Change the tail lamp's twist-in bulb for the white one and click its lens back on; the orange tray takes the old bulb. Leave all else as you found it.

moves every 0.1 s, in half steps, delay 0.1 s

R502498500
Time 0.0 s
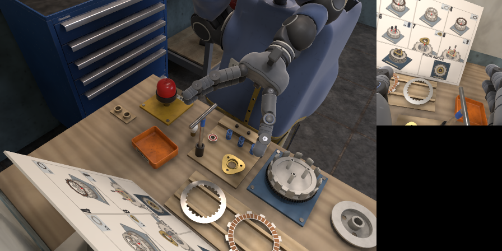C547 R527600348437538432423479560152t500408677i515590678m485590678e518491446

B495500500
B484500500
B469500501
B456500501
B448500501
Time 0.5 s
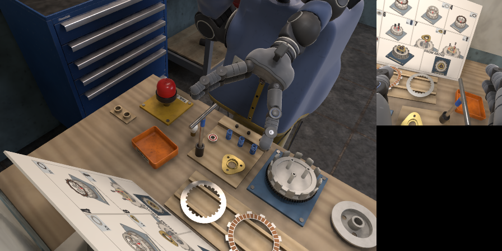C547 R533600354437538432423479560152t500408677i515590678m485590678e522491451

B444500501
B446500500
B453500500
B465500501
B480500501
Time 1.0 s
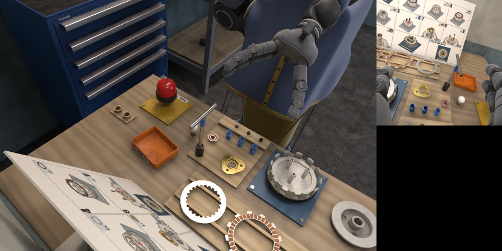C547 R551599375437538432423479560152t500408677i515590678m485590678e540491472

hold
hold
hold
hold
hold
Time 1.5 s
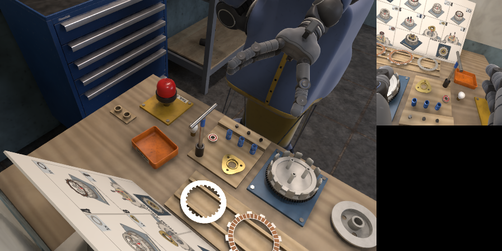C547 R553600377438538432422479560152t500408677i515590678m485590678e543492475

hold
hold
hold
R486498512503500496500t500508500i500492500m500492500e485490532
R466498525507498491500t500512500i500488500m500488500e469478570
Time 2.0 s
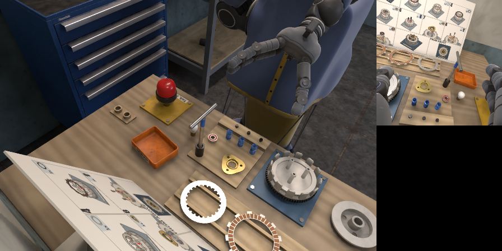C547 R553600377438538432422479559152t500408677i515590678m485590678e544491475

R446496538510498485500t500511500i500489500m500489500e431478593
R434494547513496482500t500509499i500490499m500490499e383494589
R428498546515496482500t500507499i500489499m500489499e352510583
R426498545517496482500t500506500i500489500m500489500e348524580
R431498544517498480500t500506500i500488500m500488500e354534585
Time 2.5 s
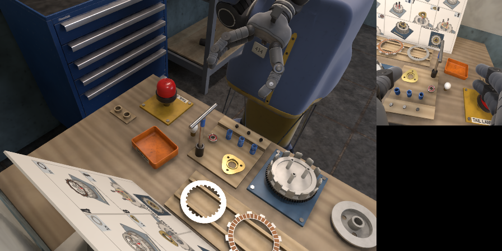C547 R536600388446553435418484555123t500425676i515570678m485570678e522489497

R432496546515498480500t500507500i500488500m500488500e361542590
R430496546515498482500t500508500i500488500m500488500e366550593
R426496547515496482500t500508500i500495500m500495500e372558594
R424498547517496480500t500509500i500495500m500495500e380566597
R419500550517498480500t500509500e390574599
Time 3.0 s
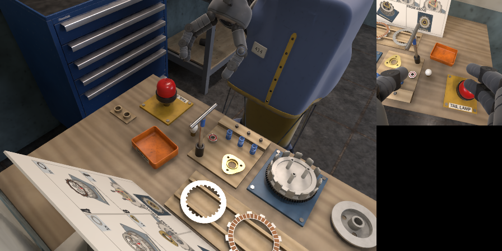C547 R516600401459571442414492551098t500436677i515556678m485556678e486500521

R421504551517498480500t500499500e401580592
R428516546515498482500t500507500i500491500m500491500e416574576
R442528536512498486500t500503500i500499500m500499500e435564555
R466534521507500491500t500505500i500501500m500501500e458542526
R489530508505500497500e477524505
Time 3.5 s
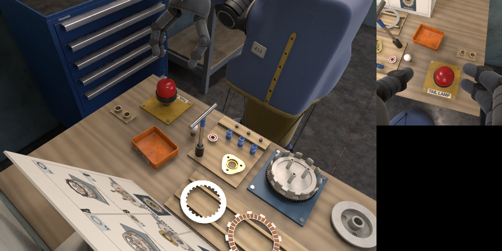C547 R497606413474583451412500548083t500444677i515550678m485550678e462519543

R502516502
hold
hold
R502498500
hold
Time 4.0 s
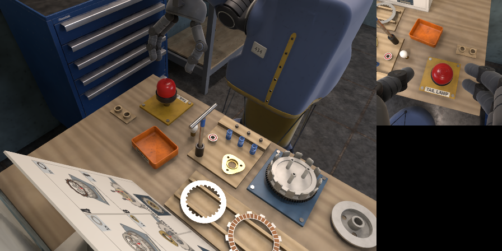C547 R496609414474584452412500548085t500445677i515553678m485553678e459522543

hold
R504496499
R506496501
R506496501
hold
hold
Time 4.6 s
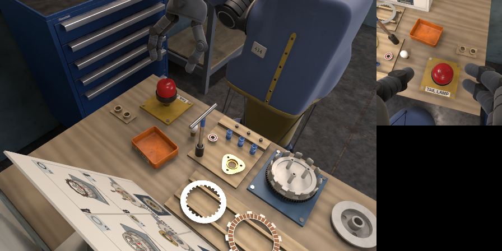C547 R497609414474584452412500548085t500445677i515553678m485553678e459521543

hold
R496514497t500508500i500495500m500495500
R491530493t500510500
R487546490t500505500i500495500m500495500
R485554492t500504500i500495500m500495500e476522482
R491552495i500498500m500498500e478520485
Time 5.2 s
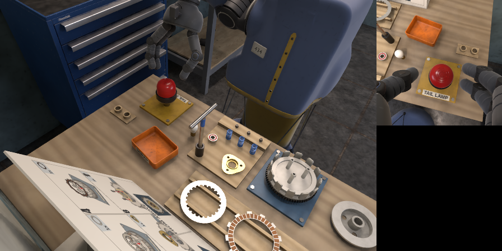C547 R494617412474584453412500548073t500452677i515548678m485548678e456524540

R498544498t500509499i500494500m500494500e482520485
R500536500t500501500i500499500m500499500e484518487
R502526500t500509498i500492499m500492499e487514492
R504514501t500499500i500498500m500498500
hold
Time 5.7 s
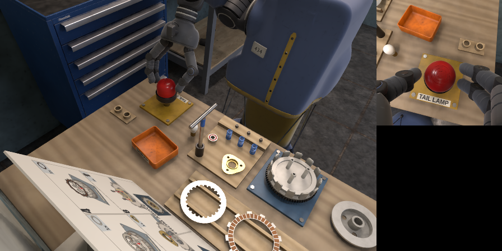C547 R493628412474584452412500548059t500460676i515542678m485542678e453527535

Rt500496501
Rt500504500i500496500m500496500
Rt500512500i500488500m500488500
Ri500488500m500488500
Rt500501500i500499500m500499500
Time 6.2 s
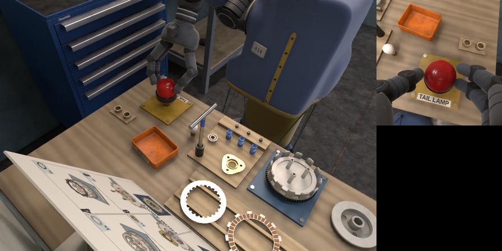C547 R493628412474584452412500548049t500464676i515535678m485537678e453527535

Rt500506498i500498499m500495498
Rt500515495i500491497m500488496
Rt500521494i500485496m500483496
Rt500519494m500483496
Rt500521493i500484496m500480495
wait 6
R502490502
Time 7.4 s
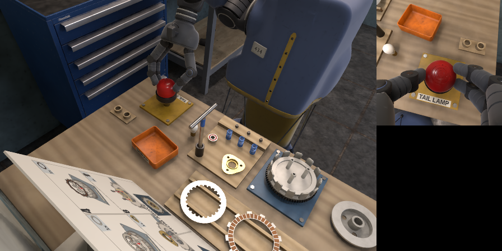C547 R493628411474584452412500548045t500467676i515533677m485536678e452527535

R502482502
R504470501
R500462498500502500500
R485452490500504500500
R467450477500508502500e506494511
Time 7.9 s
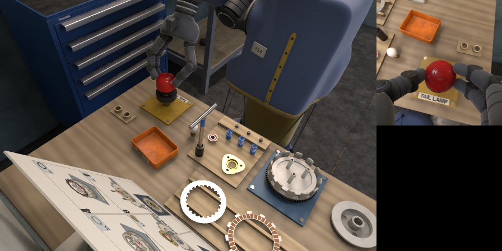C547 R492622411474584453413500549044t500467676i515533677m485536678e454527537

R447468464500514502500e501498492
R430486453500518500500e492506474
R419498449500518500500e487510466
R419498447500518502500e489508464
R419496449498520502500e492508460
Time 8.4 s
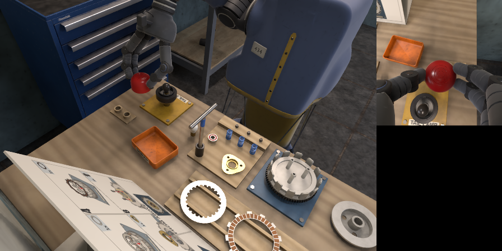C547 R473616400468585457420500560044t500467676i515533677m485536678e454526533

R421496449497520504500e492510458
R421506449499520504500e491512454
R424518452500518502500e489516452
R443536463498514502500e484520459
R467552477497508504500e481526467
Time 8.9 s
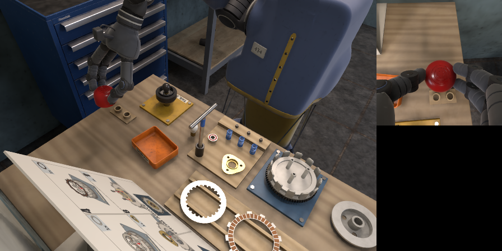C547 R451619388461585463431500573044t500467676i515533677m485536678e452528521

R487552490497504504500e481526479
R498536498e485520490
R504518501
R504504501500500500500
hold
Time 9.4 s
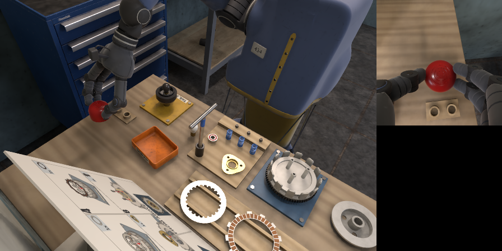C547 R448630385459584464433500575044t500467676i515533677m485536678e449533515

hold
R502520500
R502542500
R502554500
R504552499e484522485
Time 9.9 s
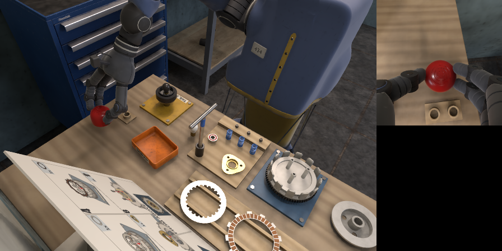C547 R448636385459584464434500575044t500467676i515533677m485536678e447535514

R506540501
R504524501
R502510500
hold
hold
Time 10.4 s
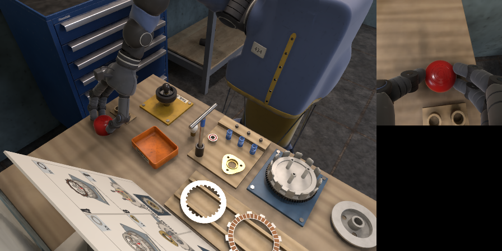C547 R448644385459584464434500575044t500467676i515533677m485536678e445538511

Rt500516496i500488498m500485497
Rt500505499i500496499m500495499
Rt500499500i500501500m500501500
Rt500498500i500502500m500502500
Rt500497500i500503500m500503500
Rt500496500i500504500m500504500
Rt500493500i500507500m500506500
Rm500504500
Rm500501500
Ri500501500
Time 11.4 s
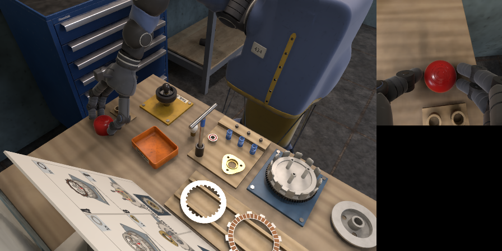C547 R448644385459584464434500575060t500459676i515540678m485542678e445538511

R504492501t500497500i500503500m500502500
R504474501500506498500
R502454500501512494500t500504500i500496500m500496500
R502440498504518488500t500511500i500488500m500488500
R502432498504524484500t500511500e524472491
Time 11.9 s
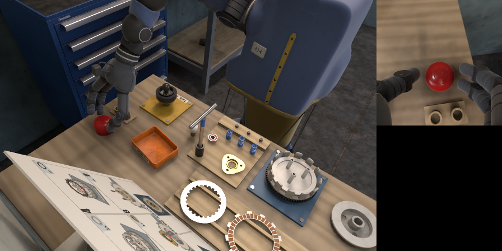C547 R448639385460585466437501578064t500456676i515543678m485543678e446536511

R502430498505528483500t500502500i500499500m500498500e528468486
R506430499505530483500t500509498i500494499m500493499e539458486
R514438504507530483500t500501500i500499500m500499500e547452485
R524446512507530483500t500510498i500491498m500492498e542458488
R541462522505530483500t500499502i500499501m500499501e543458494
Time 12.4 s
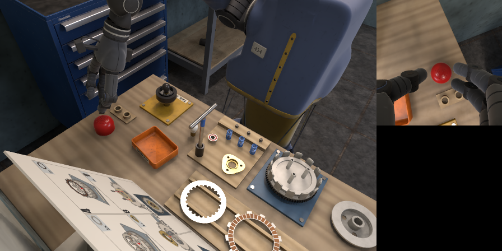C547 R449622386467592478459507591040t500469675i515532677m485531677e456526509

R556478533505532483500t500504500i500497500m500496500e536464501
R571488541505530483500t500497501i500502501m500502501e520480503
R578494544505530481500e503496507
R580498545507530481500t500497501e513488510
R580500545507530481500e522480515
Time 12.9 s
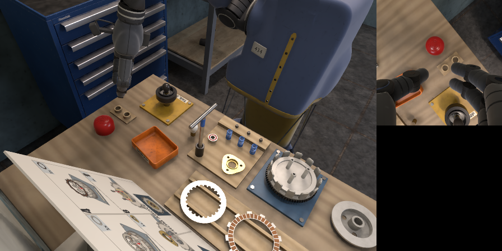C547 R465616395478597490488508599037t500470676i515530678m485530678e464518510

R582498545505530481500e509488520
R580498547505530481500
R570504543505528481500
R559512535505524483500
R539518520504518486500
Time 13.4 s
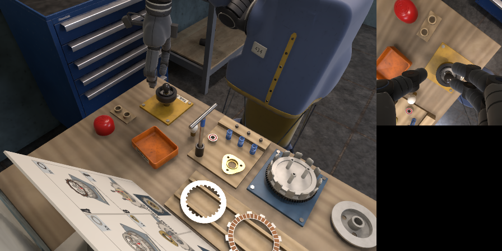C547 R486617407493600497517504598040t500468677i515530678m485530678e465516515

R521522509503512490500
R510516503503506494500
hold
hold
R502498500
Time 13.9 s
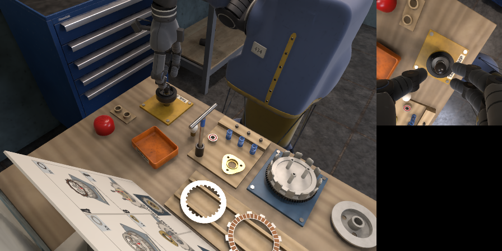C547 R492621410500600500527500596040t500468677i515530678m485530678e461519515

hold
hold
hold
R502500500
hold
hold
